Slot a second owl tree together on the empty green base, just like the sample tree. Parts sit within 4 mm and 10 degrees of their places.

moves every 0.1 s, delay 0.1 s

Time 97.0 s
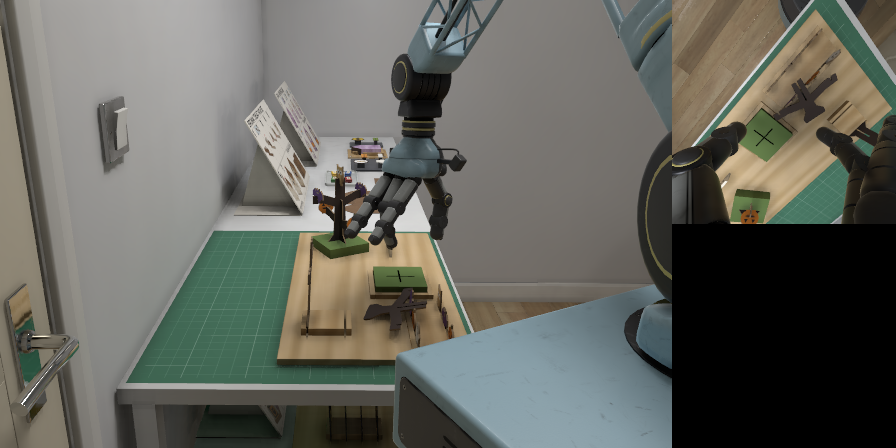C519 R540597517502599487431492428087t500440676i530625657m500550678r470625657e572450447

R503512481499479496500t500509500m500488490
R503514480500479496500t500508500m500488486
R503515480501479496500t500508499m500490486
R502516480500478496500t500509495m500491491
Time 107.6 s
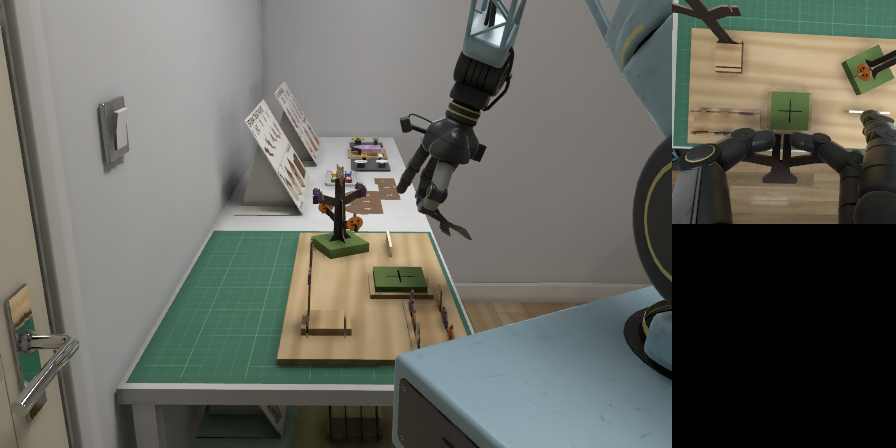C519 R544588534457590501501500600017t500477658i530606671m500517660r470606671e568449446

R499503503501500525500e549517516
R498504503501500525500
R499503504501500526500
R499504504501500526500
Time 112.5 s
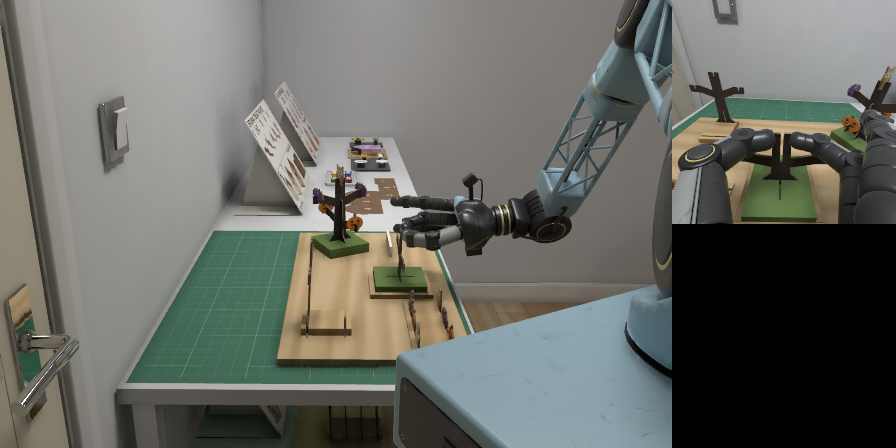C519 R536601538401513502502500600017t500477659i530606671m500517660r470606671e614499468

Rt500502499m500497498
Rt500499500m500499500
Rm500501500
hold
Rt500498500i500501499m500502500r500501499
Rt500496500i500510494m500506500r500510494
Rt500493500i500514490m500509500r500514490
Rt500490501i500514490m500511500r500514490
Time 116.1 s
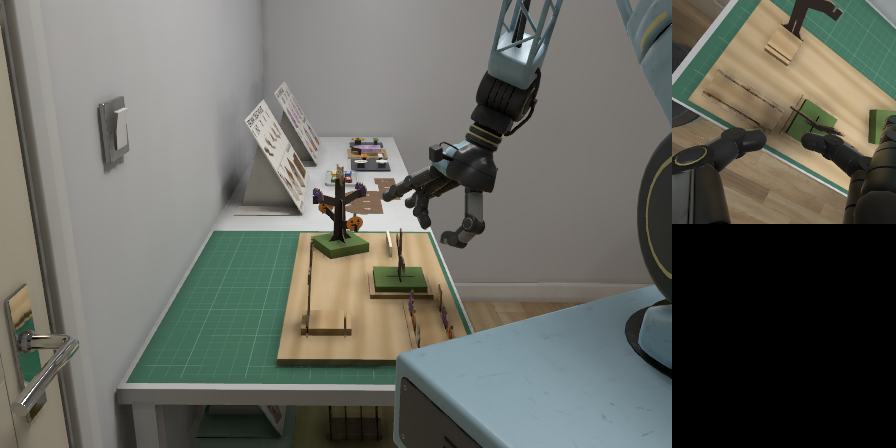C519 R547594514471596498447485583041t500467658i530625657m500531661r470625657e567441438

R496498485507492479500e465486477
R496499489506494483500
R497500492504496489500
R498500497
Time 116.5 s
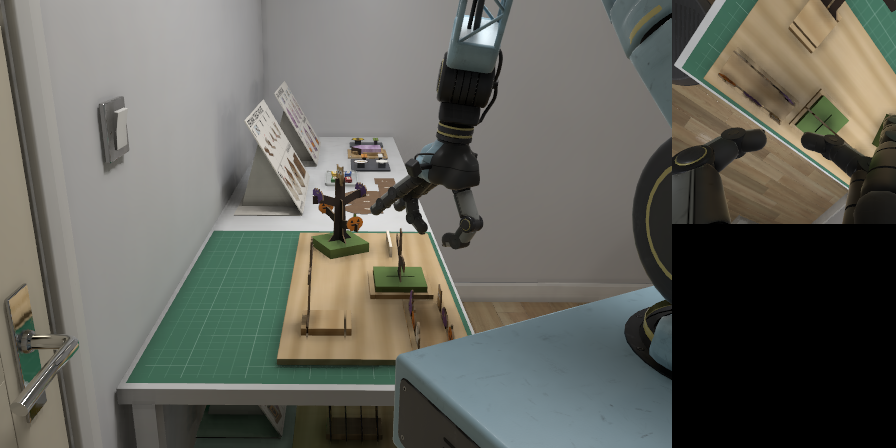C519 R547594509493600506437491577041t500467658i530625657m500531661r470625657e555437430

hold
R500501500500500499500
hold
hold
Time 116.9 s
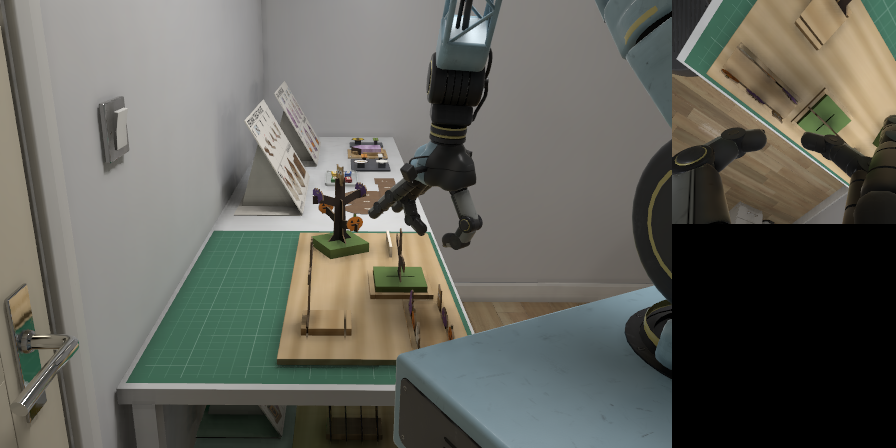C519 R546594509495600506436492577041t500467658i530625657m500531661r470625657e554437429

hold
Rt500498503m500502502
Rt500486513m500515512
Rt500464520m500536519
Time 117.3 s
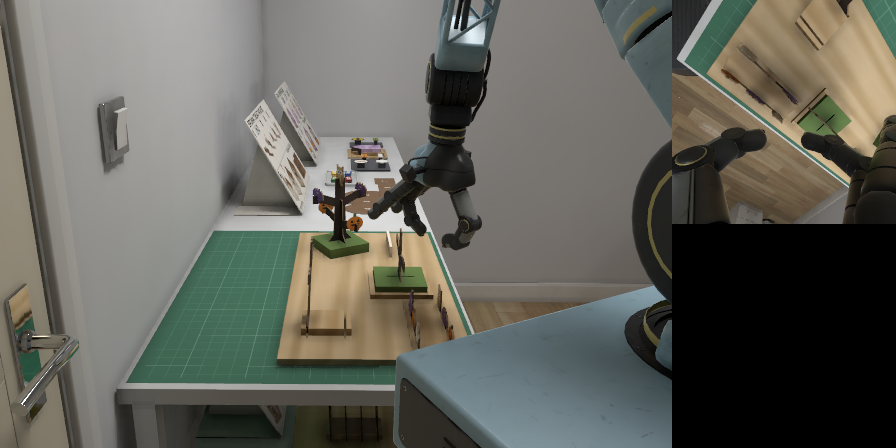C519 R546594509495600506436492577044t500465660i530625657m500533662r470625657e554437429

Rt500451516m500545516
Rt500455506m500538506
hold
Rt500487497m500513498
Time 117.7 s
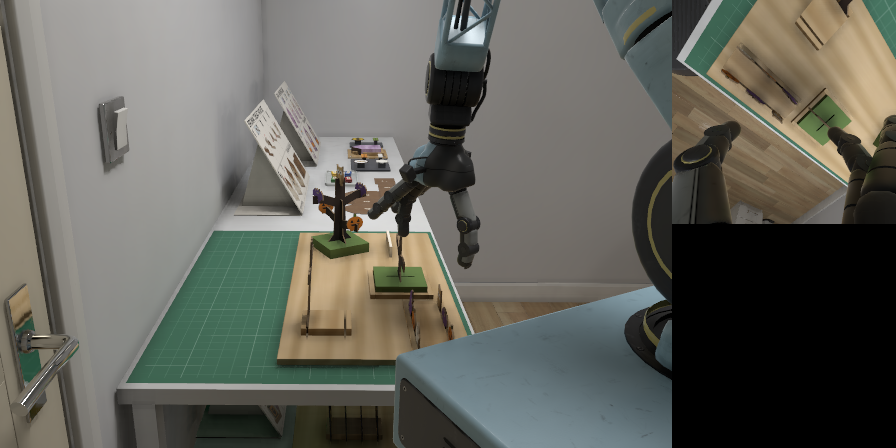C519 R546594509495600506436492577148t500412678i530625657m500583680r470625657e554437429

hold
Rt500498499
Rt500498499m500501499
Rt500504502m500496502
Rt500505502
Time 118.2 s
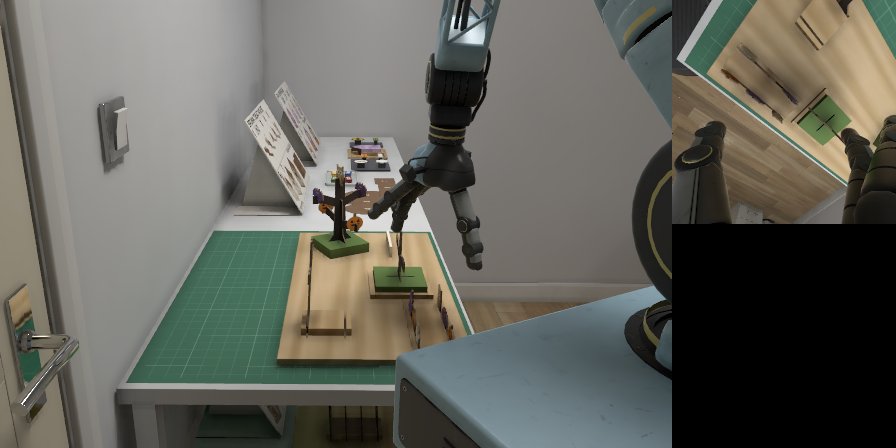C519 R546594509495600506436492577152t500408676i530625657m500590678r470625657e554437429

Rm500496501
Rt500505502m500496501
Rt500505502m500496501
Rt500505502m500496501
Rt500505502m500496501
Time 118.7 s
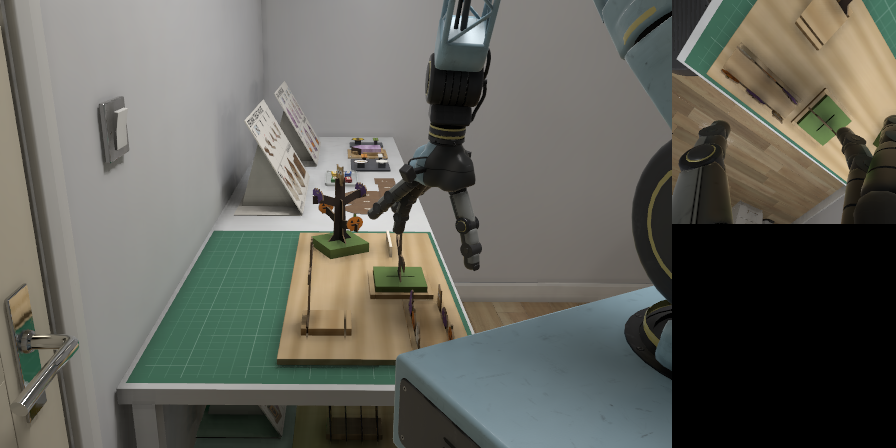C519 R546594509495600506436492577146t500415679i530625657m500584680r470625657e554437429

Rt500505502m500496501
Rt500505502m500496501
Rt500505502m500496501
Rt500505502m500496501
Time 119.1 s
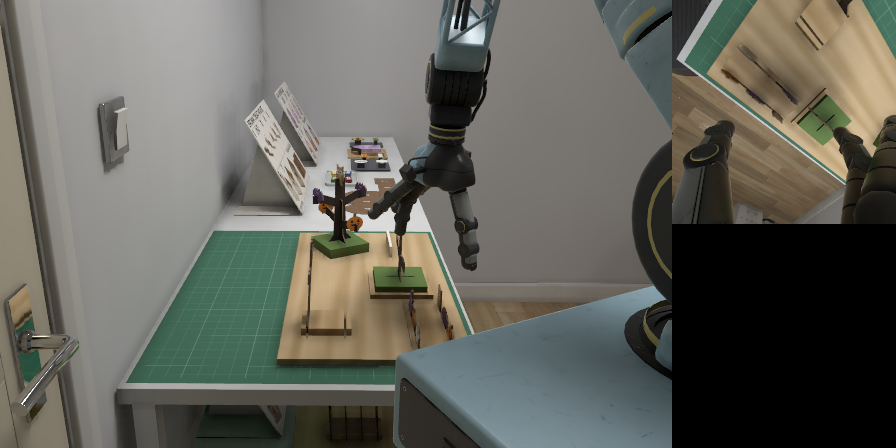C519 R546594509495600506436492577136t500420681i530625657m500579681r470625657e554437429

Rt500505502m500496501
R499496499500498500500t500489494m500507496
R498490497499494501500t500491493m500504496
R496490494499489502500t500495494m500500497
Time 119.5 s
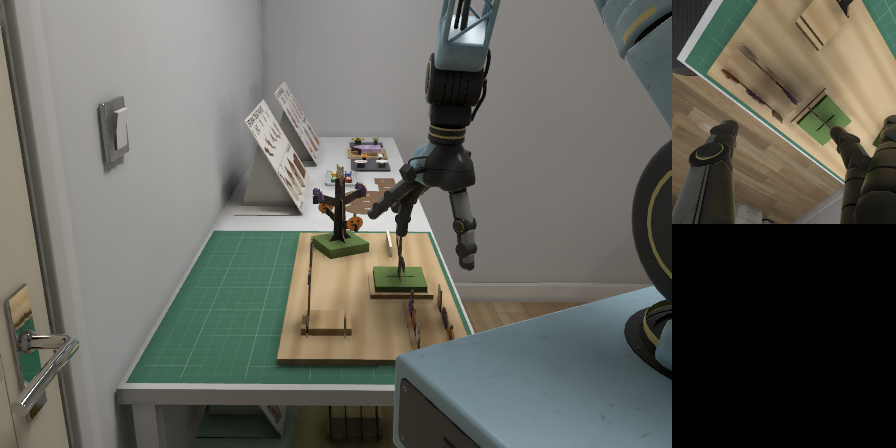C519 R546593509495600506434492575136t500420681i530625657m500579681r470625657e555436428

R495496492499483503500t500504497m500494499
R493504491498479503500t500508498m500491499
R492511490497476504500t500510499m500490499
R491517489497474504500t500509499m500490499
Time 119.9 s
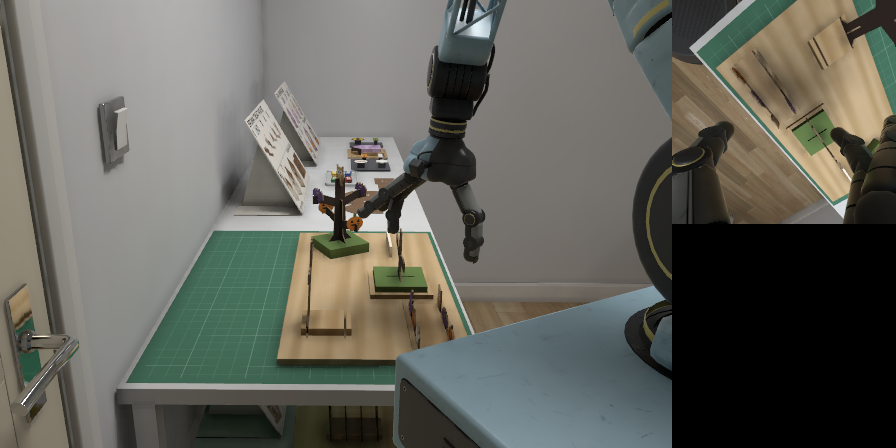C519 R543592505490599501417491555126t500423676i530625657m500572678r470625657e561436430

R491522488497473504500t500507500m500490500
R490528487496474503500t500506500m500489500
R490534488496475503500t500507500m500488500
R492534491496479502500t500508500m500488500
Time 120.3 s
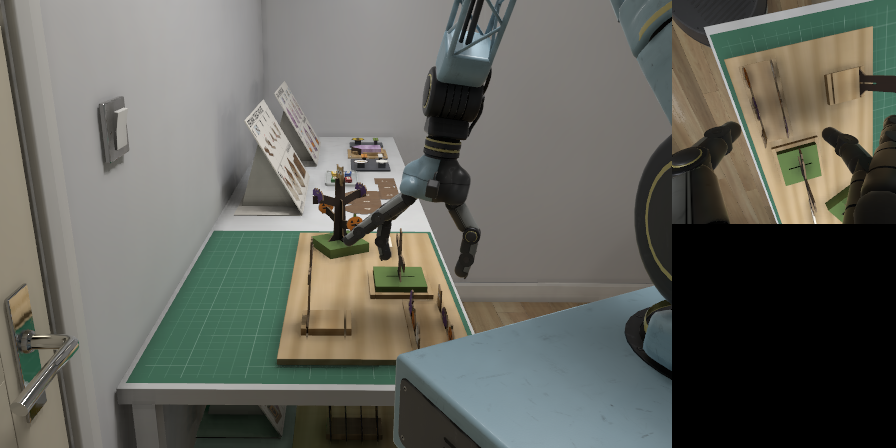C519 R539603499487599491402489519106t500431676i530625657m500560678r470625657e566443440

R496529494498487501500t500509500m500488500
R498519497499495501500t500509500m500489500
R499508498t500509500m500488500
Rt500509500m500488500
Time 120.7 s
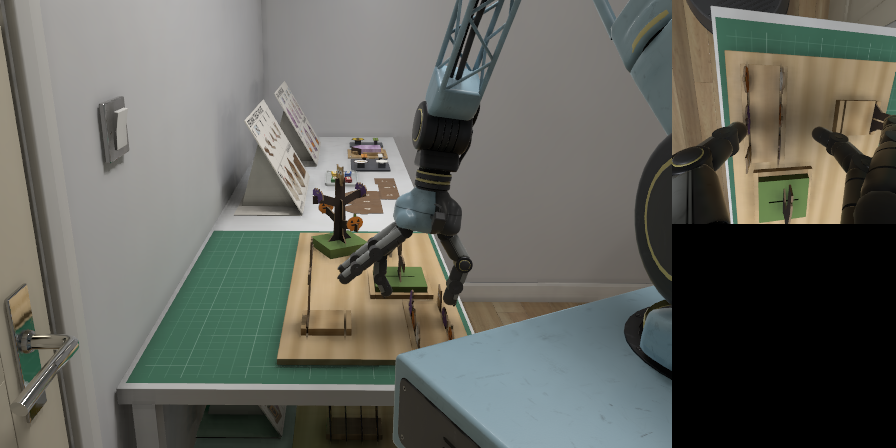C519 R538614497487598485401487502080t500441676i530625657m500544678r470625657e567449446

Rt500509500m500488500
R500500500t500509500m500488500
Rt500510500m500489500
Rt500511500m500489500
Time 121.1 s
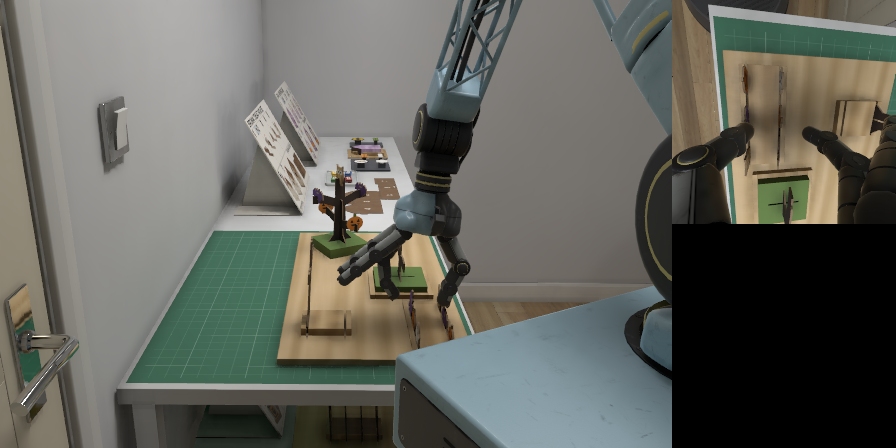C519 R538614497487598486401487503056t500451676i530625657m500530678r470625657e567449446

Rt500512500m500489500
Rt500512500m500495500
Rt500512500m500495500
Rt500512500
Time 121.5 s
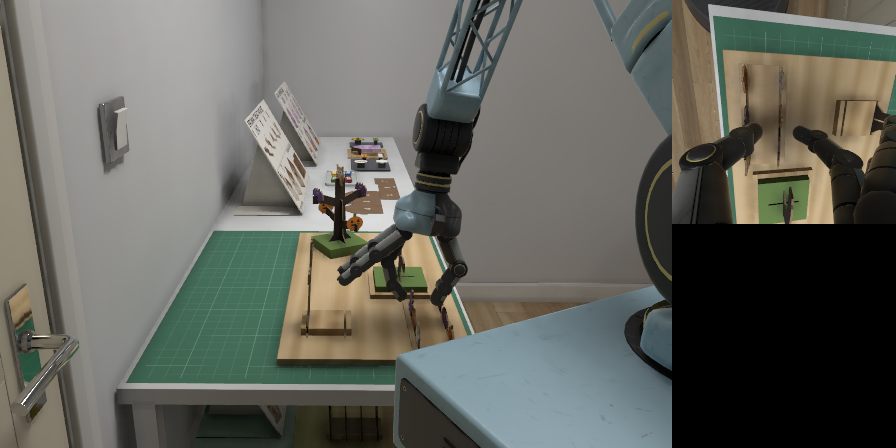C519 R538614497487598486401487503034t500464676i530625657m500521678r470625657e567449446

Rt500513500
Rt500502500
Rt500506498i500497502m500490497r500497502
Rt500502500i500500499m500500501r500500499
